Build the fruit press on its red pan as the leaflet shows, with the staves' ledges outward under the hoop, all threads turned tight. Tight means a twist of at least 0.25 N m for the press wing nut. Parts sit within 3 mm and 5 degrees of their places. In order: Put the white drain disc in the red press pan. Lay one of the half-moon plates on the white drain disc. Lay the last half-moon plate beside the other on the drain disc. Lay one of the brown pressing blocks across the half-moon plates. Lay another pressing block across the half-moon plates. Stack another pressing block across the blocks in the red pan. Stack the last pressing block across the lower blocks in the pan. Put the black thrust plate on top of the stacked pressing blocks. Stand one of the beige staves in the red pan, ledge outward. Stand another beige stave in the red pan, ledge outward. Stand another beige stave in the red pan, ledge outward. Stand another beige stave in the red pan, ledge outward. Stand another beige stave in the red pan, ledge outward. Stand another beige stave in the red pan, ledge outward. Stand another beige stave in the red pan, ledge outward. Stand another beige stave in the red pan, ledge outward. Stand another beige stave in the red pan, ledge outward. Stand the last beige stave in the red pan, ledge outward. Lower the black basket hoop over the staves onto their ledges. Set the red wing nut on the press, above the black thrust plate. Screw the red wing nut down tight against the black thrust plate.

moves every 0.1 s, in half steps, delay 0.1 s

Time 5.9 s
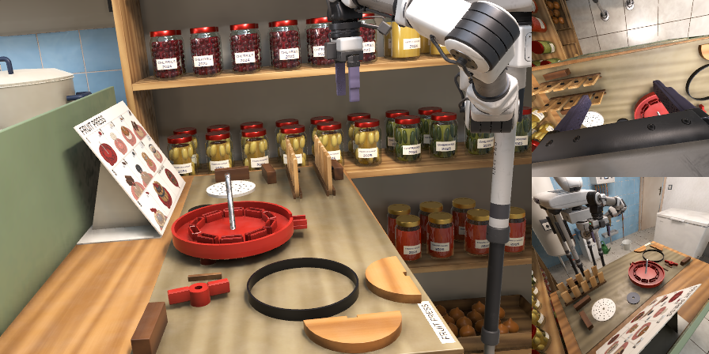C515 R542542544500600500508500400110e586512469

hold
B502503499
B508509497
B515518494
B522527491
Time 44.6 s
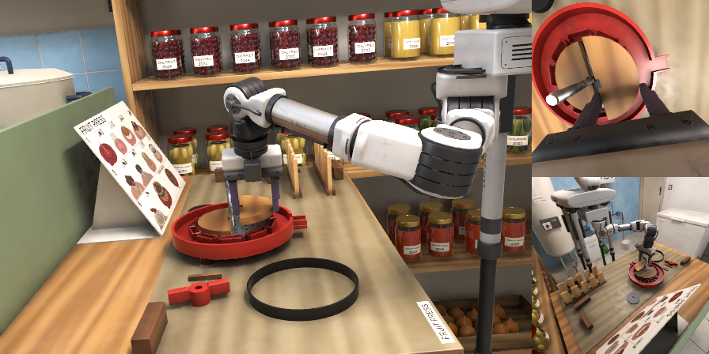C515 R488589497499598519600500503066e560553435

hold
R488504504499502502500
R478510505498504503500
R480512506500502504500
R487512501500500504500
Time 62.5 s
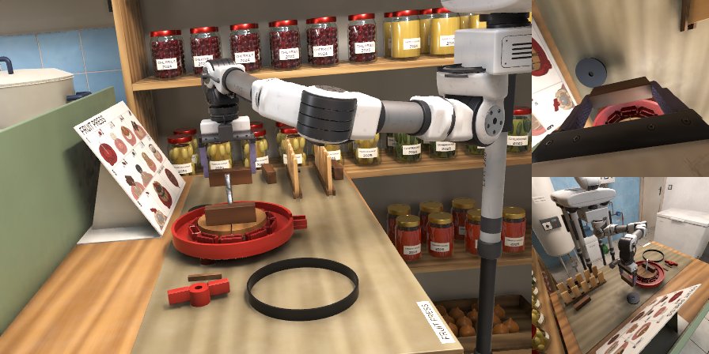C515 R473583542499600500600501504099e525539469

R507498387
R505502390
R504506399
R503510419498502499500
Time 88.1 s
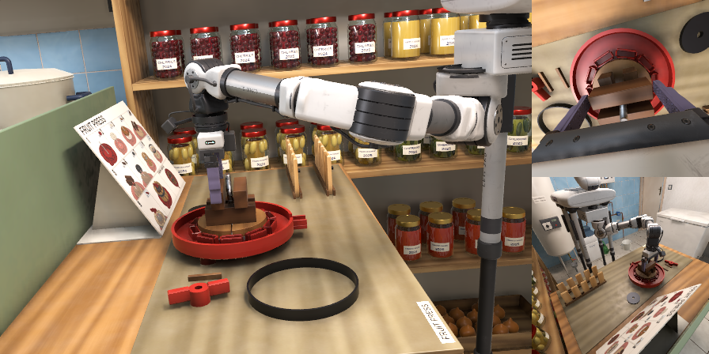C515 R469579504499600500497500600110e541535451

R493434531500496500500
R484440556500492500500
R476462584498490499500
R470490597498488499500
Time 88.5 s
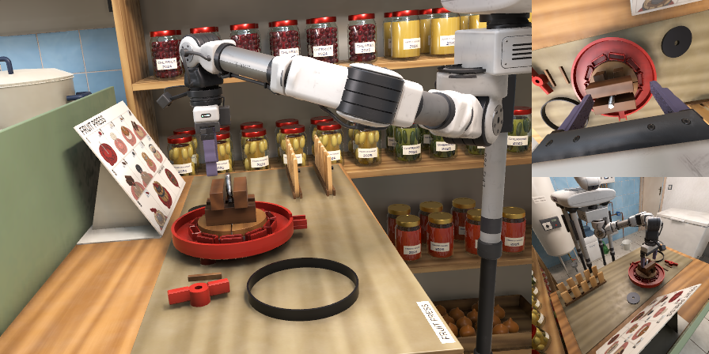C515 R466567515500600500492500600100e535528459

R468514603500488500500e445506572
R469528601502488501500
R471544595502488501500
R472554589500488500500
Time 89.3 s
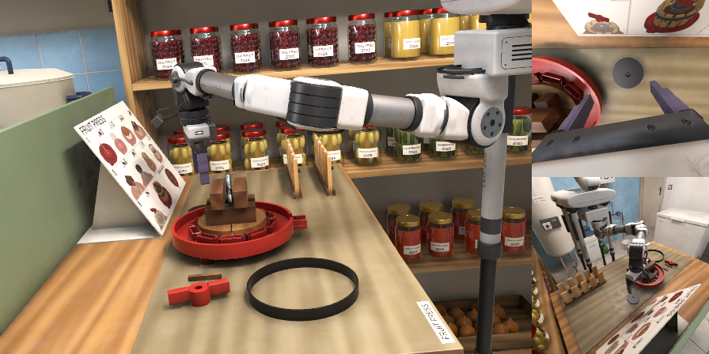C515 R455588551500600500474500597100e517538485

R493574519
R496554510500498500500
R501528503
R500510500
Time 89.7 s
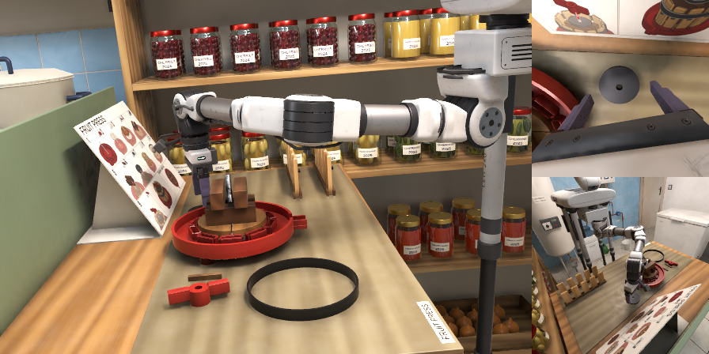C515 R454600554500600500471500596100e516543487

hold
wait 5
R501512498
R502526497
R500532496
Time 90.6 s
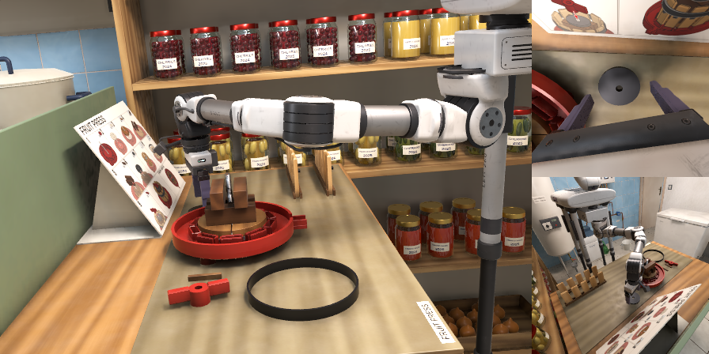C515 R454602553500600500471500596100e516545486

R501528498
R500516500
hold
hold
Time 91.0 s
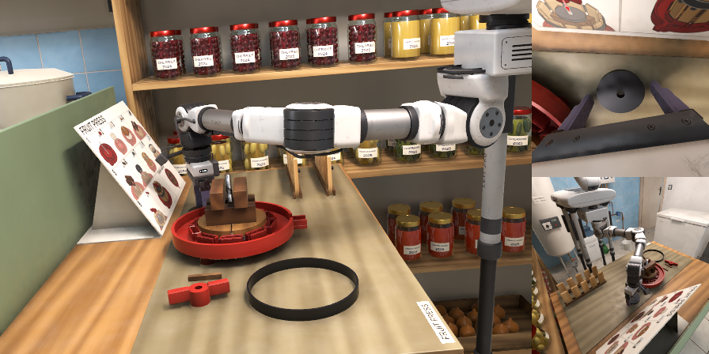C515 R454607553500600500471500596100e516546486

R502500501500500500460
R502500501500500500460
R500500500500500500460
hold
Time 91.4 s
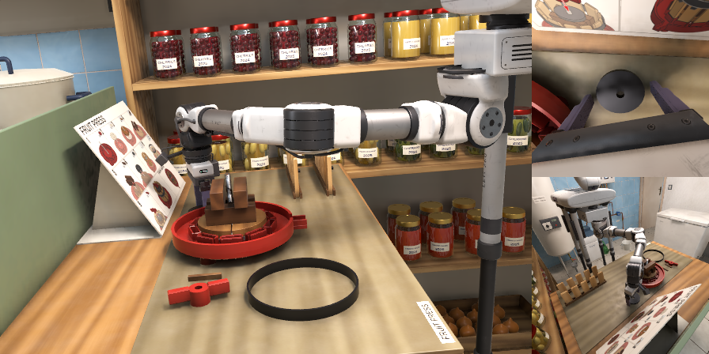C515 R455607553500600500471500596100e516546486

hold
R500500500500500500460
R500500500500500500490
R500500500500500500490
R500500500500500500490
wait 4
R500470500
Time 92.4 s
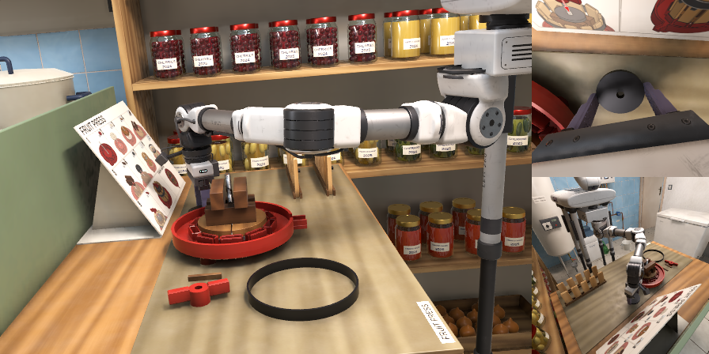C515 R454607553500600500471500596079e516546486

R504440498500498500500
R516410486500490500500
R530396471500482500500
R542398456500478500500e528454452
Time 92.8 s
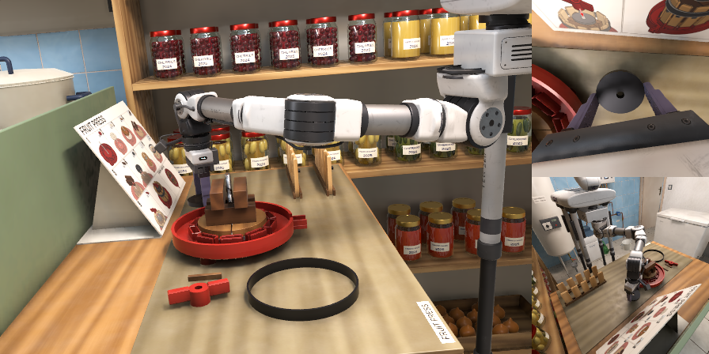C515 R457594551500600500467500594079e518538483

R554408444500476500500e539456437
R560422434500476500500e546460430
R565430427500476500500e556460426
R568438422500476500500e562466423
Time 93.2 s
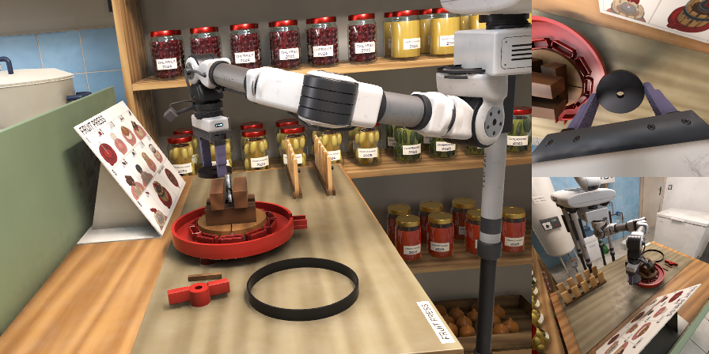C515 R468576539499600500451499587079e528530469

R568448415498476499500
R563460412498476499500
R551474411500478500500
R531490425501486498500
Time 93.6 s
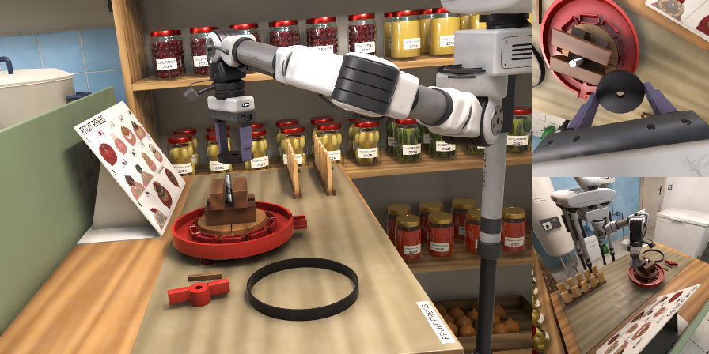C515 R481566522499600500437500578079e542525453

R510504443
R500508469498498499500
hold
hold
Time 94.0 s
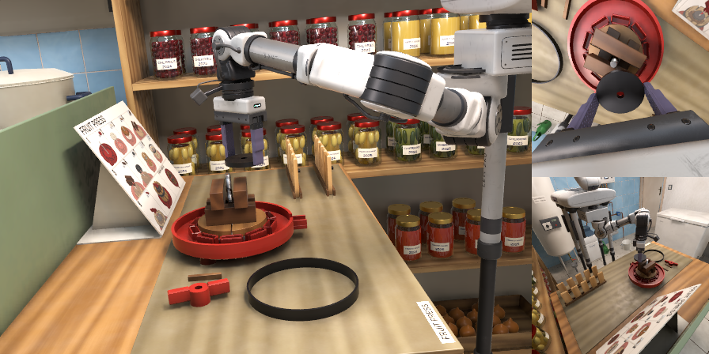C515 R483567512500600500433500575079e546526449

R500496500
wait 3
R499498497
hold
hold
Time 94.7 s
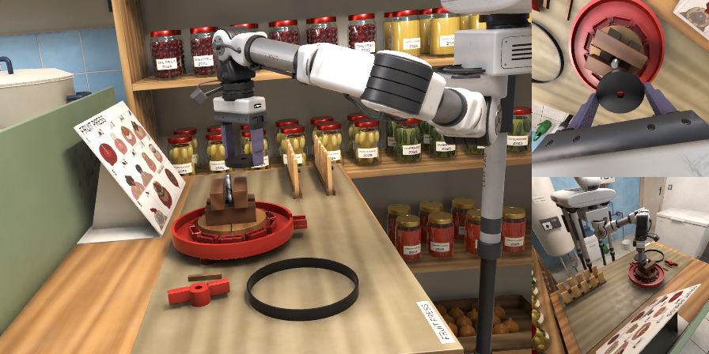C515 R483567511500600499433500575079e547526449

hold
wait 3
R488496490
R475498480502500501500
R468498473
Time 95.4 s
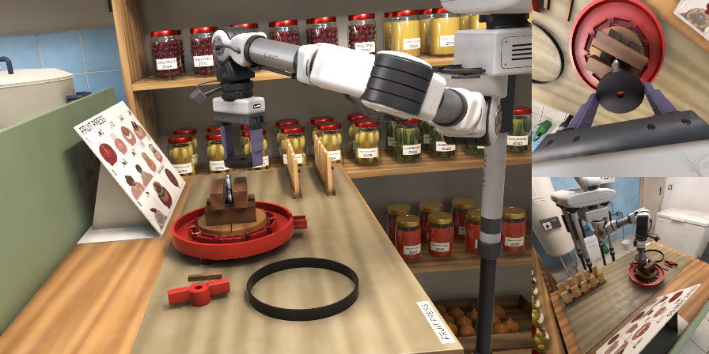C515 R481566510500600500433500575079e546526449

R468500473
R474502477501500498500
R482506484
R491508492
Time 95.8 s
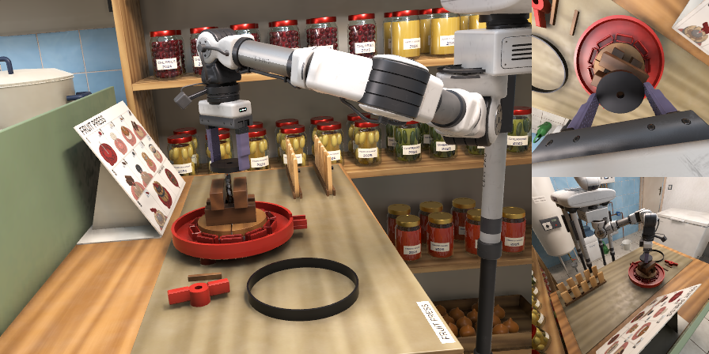C515 R475567505500600501433500575079e545528450

R497508498
R500506500
R500506500
R502506501
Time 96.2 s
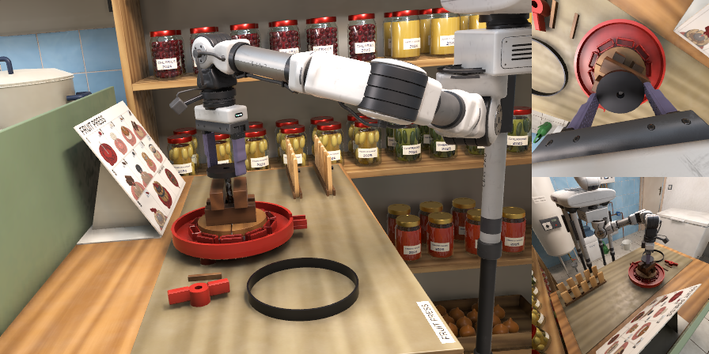C515 R474569504500600501433500575079e545528449

R502506501
hold
hold
hold
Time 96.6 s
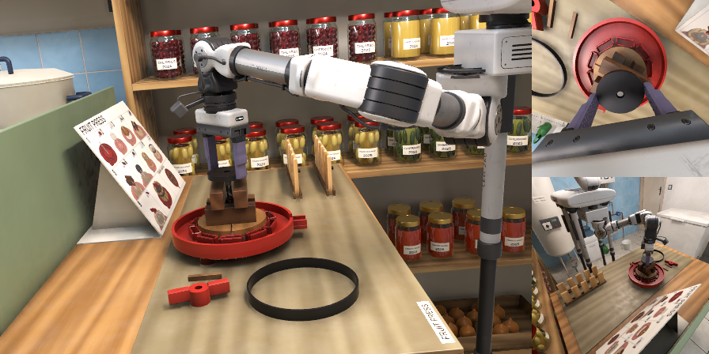C515 R475571504500600501433500575079e545529449

R500506500
R500514500
R500518500
R500514500
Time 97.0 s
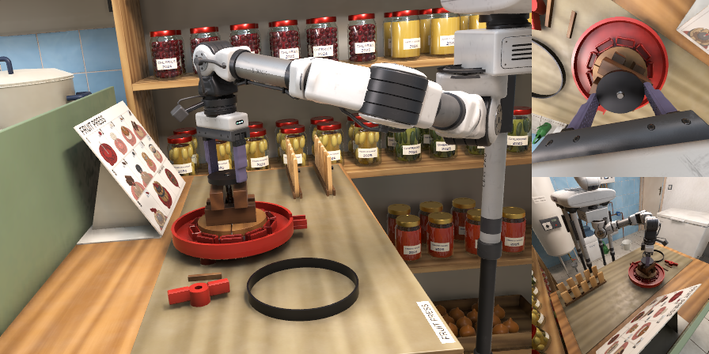C515 R475573504500600501433500575079e545530449

R500508500
R500506500500500500511
hold
hold
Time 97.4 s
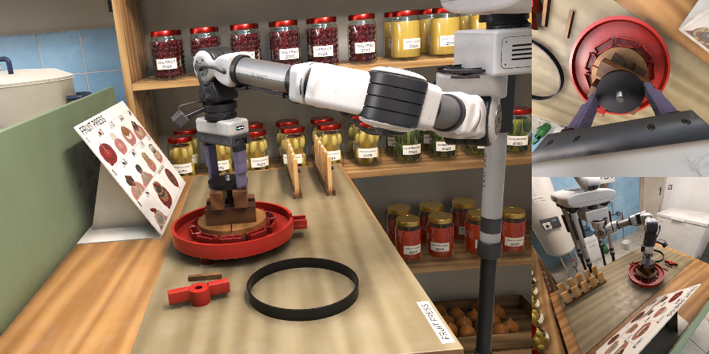C515 R474575504500600501433500575079e545531448

hold
hold
hold
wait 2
R502474501
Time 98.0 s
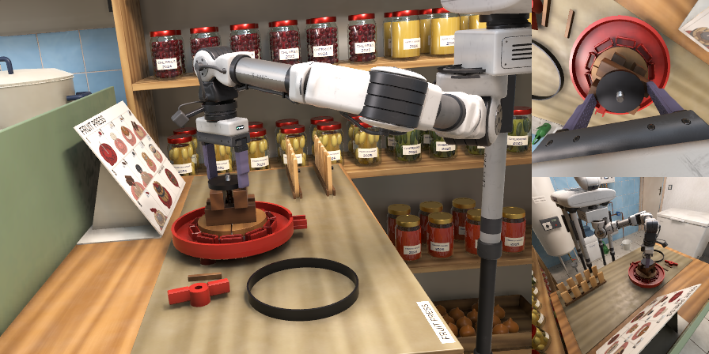C515 R475575504500600501433500575090e545531448

R504450505500502500500
R515450526499514502500
R527466548500532500500
R534484562500552500500
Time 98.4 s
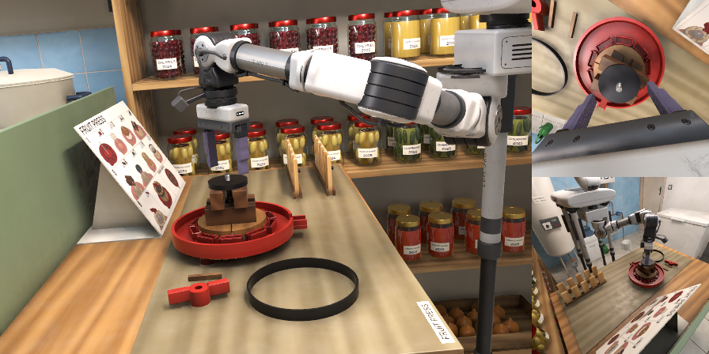C515 R477567508500600500439499579090e544527451

R537496566500566500500e480512513
R538502567500574500500e476516516
R539504569500576500500e481498519
R541506570500576500500e483486523
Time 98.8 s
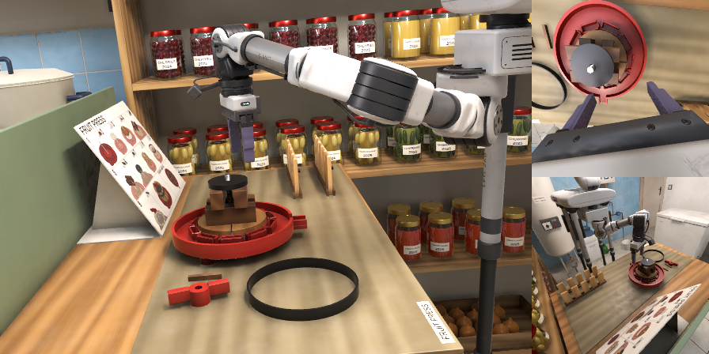C515 R484566522500600500483500599090e540528454

R542508572500578500460e481492523
R541510570500578500460e471508527
R538510571500576500460e465520530
R538512571501576498500e463518536
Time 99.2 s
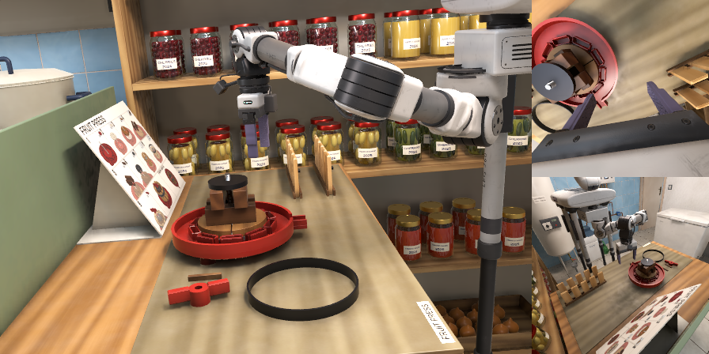C515 R493567537499600500539500592089e535528460

R541512570500578500460e467510538
R541514570500578500461e476488539
R539514569500576500500e474492541
R538516567501574498500e470506545
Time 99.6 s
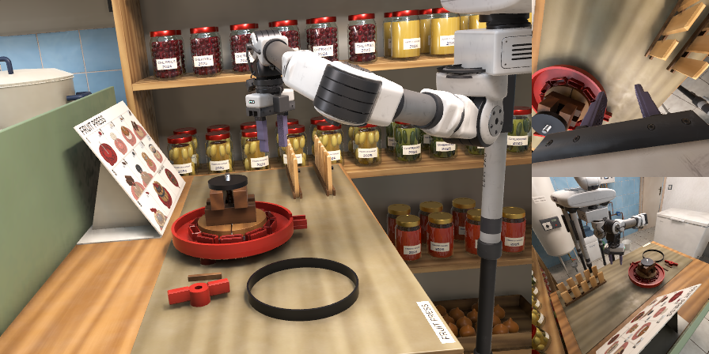C515 R501570552500600500582500557050e528528468

R538518564501572498500
R532520558500564500500
R526520549500550500500
R522522540500530500500
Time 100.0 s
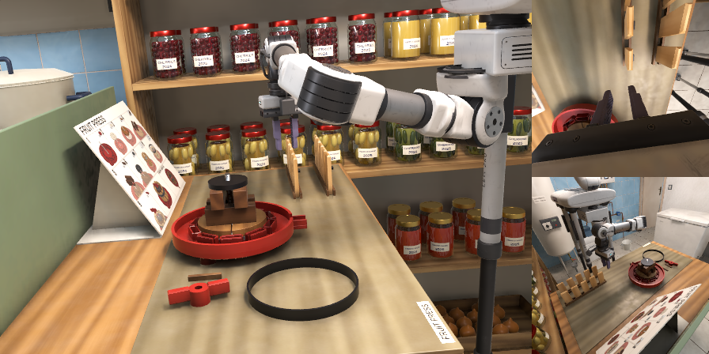C515 R509574565500600500599500511029e522531478

R520524532
R512518519
R503508507502500501500
hold
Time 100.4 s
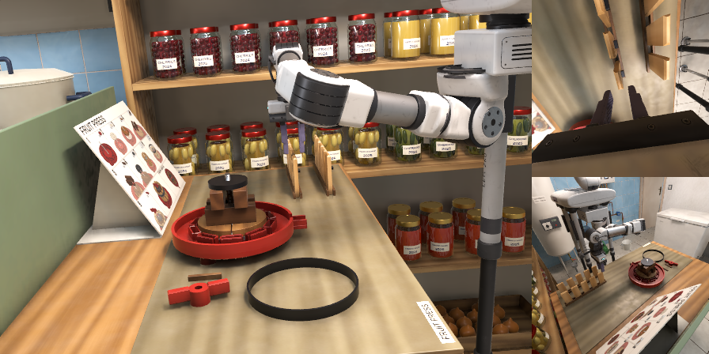C515 R512578570500600500600500502029e520533481

hold
hold
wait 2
R501512503
R501526503
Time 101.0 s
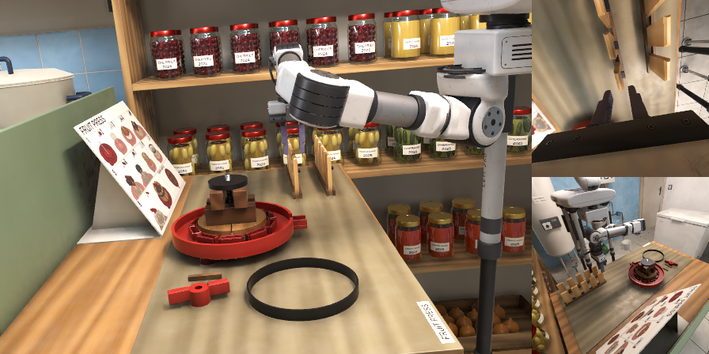C515 R512578570499600500600501502029e520533481

R502532501
R502528501
R500516500
hold
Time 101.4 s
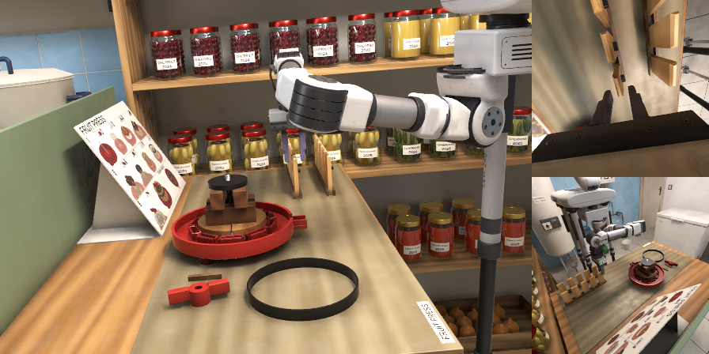C515 R512584571499600500600501502029e520536481

hold
R500500500501498498472
hold
R500500500500500500500
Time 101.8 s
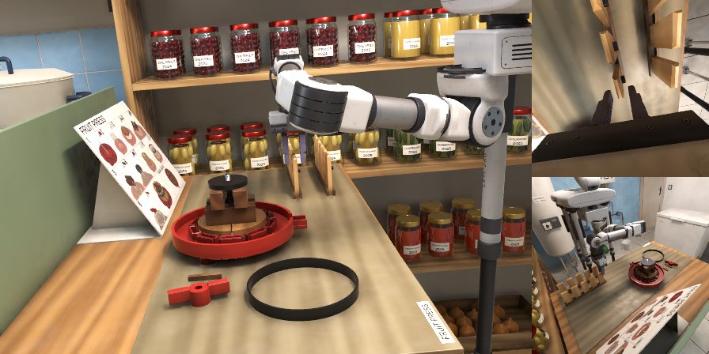C515 R512585571500600501600500503026e520536480

hold
hold
hold
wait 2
R498472499
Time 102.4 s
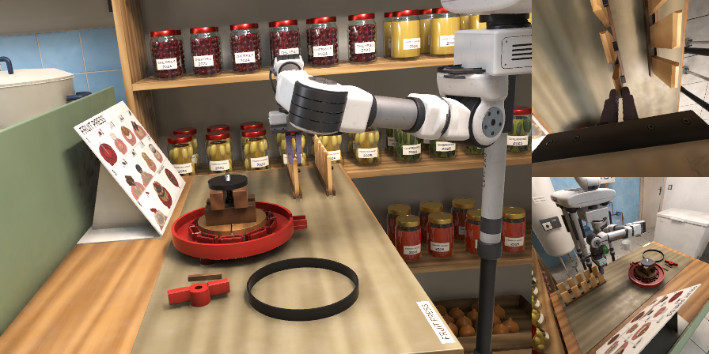C515 R512584571500600500600500503009e520536481

R495446492500496500500
R487438468500484500500
R476448440500470500500
R465458417500454500500
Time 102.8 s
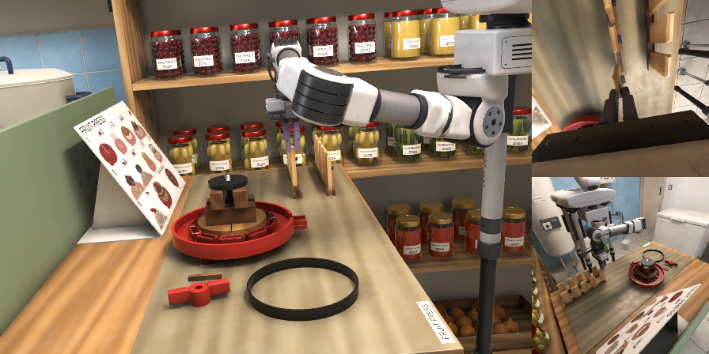C515 R510573564500600501599500514009e523530476

R459468403500446500500
R458478398498442499500
R456484397498442499500e549496437
R455488399499442502500e548500443
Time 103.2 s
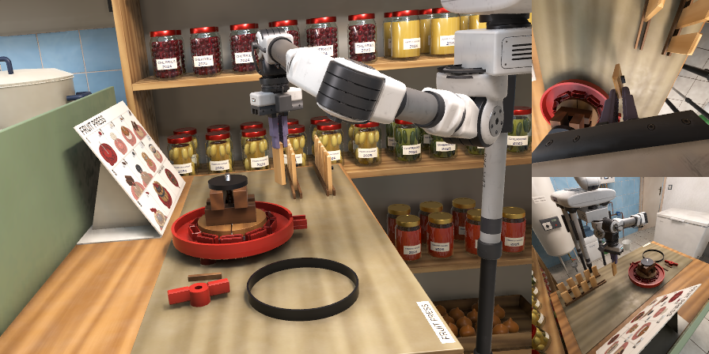C515 R501568543500600500585500552009e534528461

R456494401499444502500e547500447
R458502412500450500500
R464508426500460500500
R470514443499476502500
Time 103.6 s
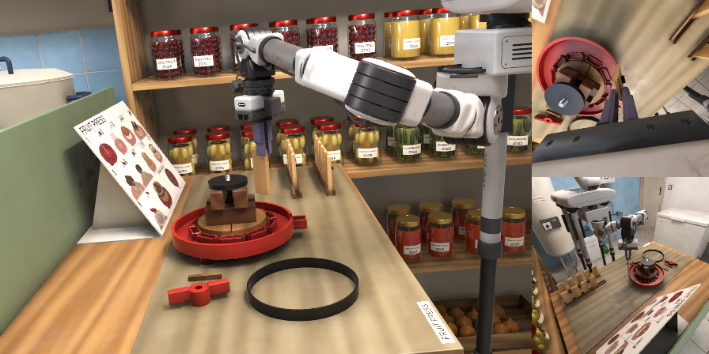C515 R492568525500600501561500579009e543529451

R476516459499488502500
R486510477
hold
hold
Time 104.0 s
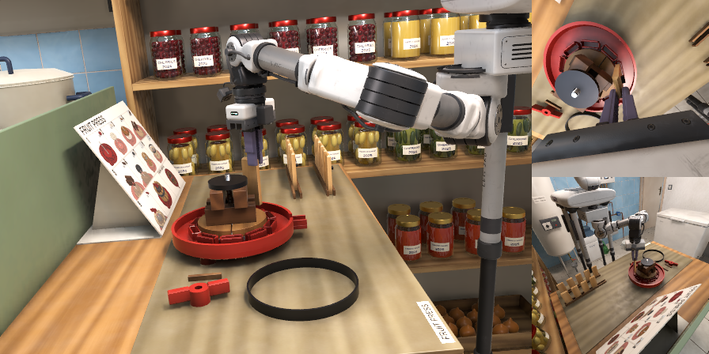C515 R489570519499600500557500582009e545530449

hold
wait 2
R501500503
hold
hold
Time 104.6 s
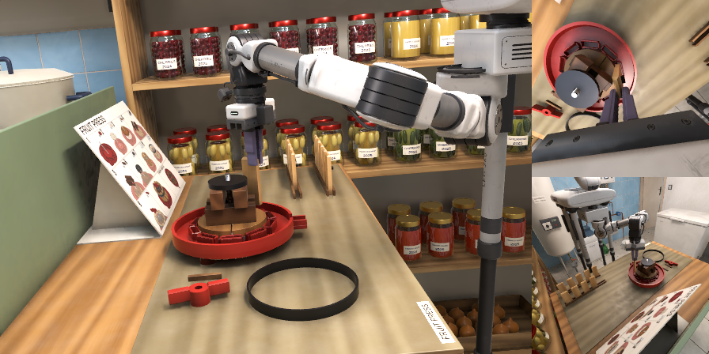C515 R489570519499600500557500582009e544530449

hold
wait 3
R500510500498498499500
R501520503497498501500
R501524503
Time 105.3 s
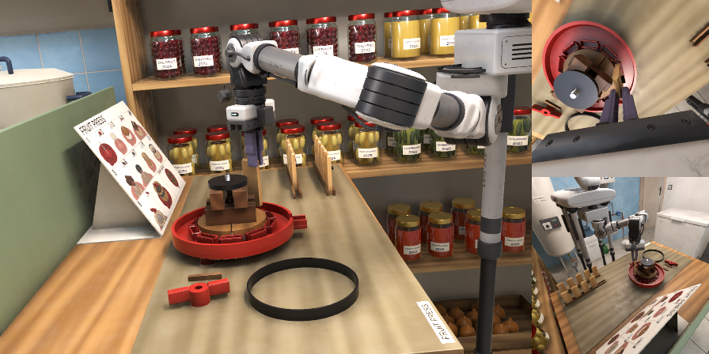C515 R489572519499600499556501583009e544530449

R500522500
R501522498
R500522500
hold
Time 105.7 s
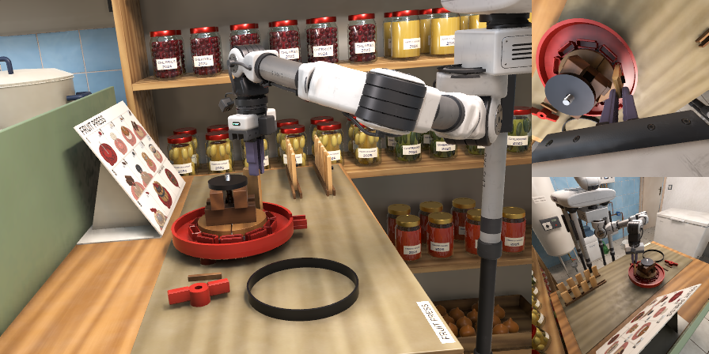C515 R489577519499600499556502583009e544532449

R500504500
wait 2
R499502502500500500510
R499502502500500500505
hold
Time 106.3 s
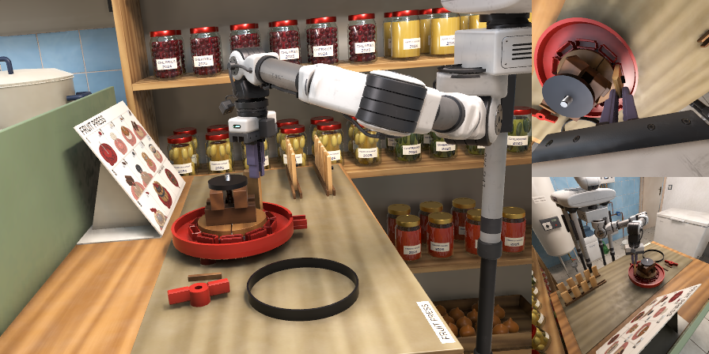C515 R489577519498600499556502583009e544532449

hold
hold
hold
hold
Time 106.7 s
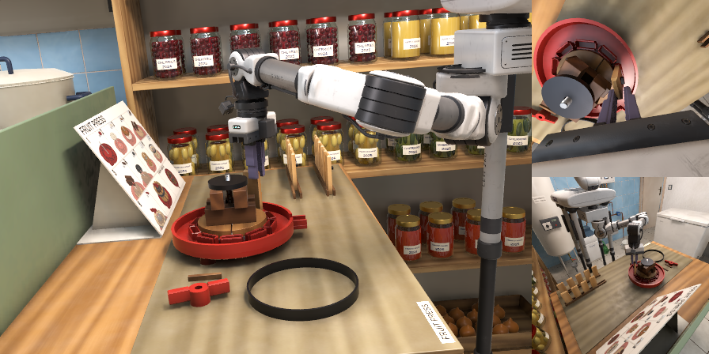C515 R489577520499600499556502583014e544532449

hold
hold
hold
hold
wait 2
